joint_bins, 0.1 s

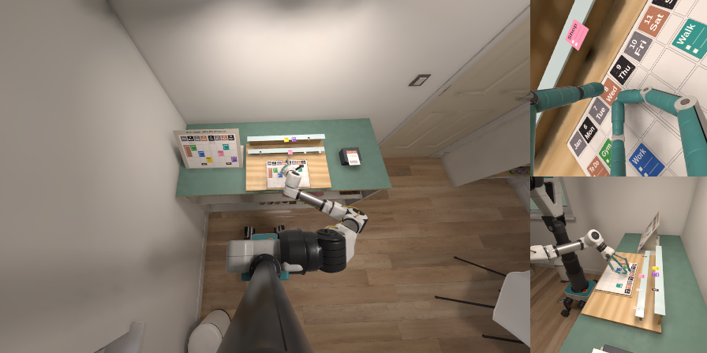R joints 22 43 -64 112 -1 -65 -109, 574 -170 59, 65 0 -76, -76 -1 -65, 12, tips 0 -26 199, 5 2 198, -5 2 198. Torso joints 495. Base. Camera 32 -9 1195, 38 -1 -93, -2 -100 0

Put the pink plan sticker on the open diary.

121 126 131 119 105 140 140 14 128 128 128 128 128 128 128 128 128 128 128 128 128
